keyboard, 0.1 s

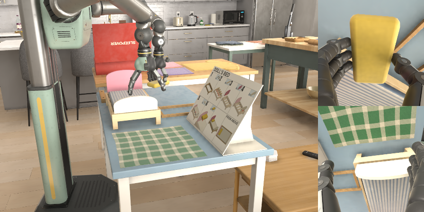R -63 329 1272, 1 100 1, -98 2 -18, 126, tips 0 -76 145, 23 74 147, 0 73 147, -23 74 147. L -14 395 1700, -3 100 4, 71 5 -70, 65, tips 0 44 145, 23 -40 147, 0 -39 147, -23 -39 147. Base. Camera 534, -1 31 95, 100 3 0

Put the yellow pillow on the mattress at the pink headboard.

L> a11 r1 s9 e4 x15
